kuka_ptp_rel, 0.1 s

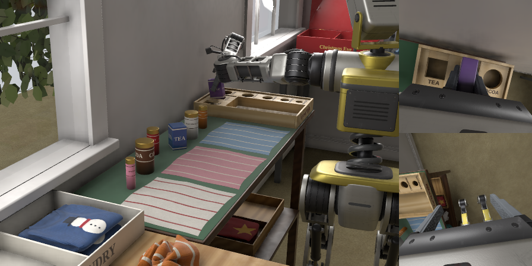R joints 119 5 -97 65 118 -98 61, 466 14 271, 0 0 -100, 0 -100 0, 110. L joints 63 64 -49 64 51 -94 75, 475 609 85, 4 37 -93, 99 -12 0, 28. Torso joints 296. Base. Camera -1630 16 678, 90 28 -34, 30 -95 1

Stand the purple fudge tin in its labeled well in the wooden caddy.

L: GRIP(24.0)
